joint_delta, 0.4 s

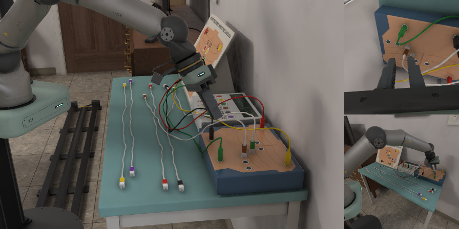R joints 15 48 21 67 -20 39 -35, 794 -41 167, 49 1 -87, -59 74 -32, 19. Torso joints 443. Base. Camera 1130 -918 567, -42 82 -39, 89 45 -3

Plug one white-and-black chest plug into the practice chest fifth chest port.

R444489447527355578345500 B500500500
